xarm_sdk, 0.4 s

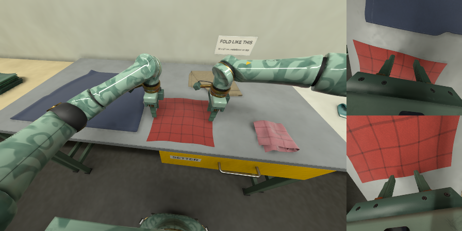R 558 -128 880, 0 1 -100, 100 1 0, 51. L 557 129 878, -2 0 -100, 100 2 -2, 51. Base. Head 6 49. Camera 185 8 1276, 66 7 -75, 10 -100 0
right.set_servo_cartesian([558.3, -128.1, 880.1, 179.8, -0.6, 90.3])
right.set_gripper_position(393)
left.set_servo_cartesian([557.2, 129.5, 878.4, -179.1, -0.1, 91.0])
left.set_gripper_position(391)
base.move(0.0, 0.0, 0.0)
head.move(5.6, 48.6)

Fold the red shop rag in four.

right.set_servo_cartesian([558.4, -129.1, 854.7, 179.7, -0.6, 90.3])
left.set_servo_cartesian([556.8, 126.2, 852.0, -179.3, -0.3, 91.0])
base.move(0.0, 0.2, 0.0)
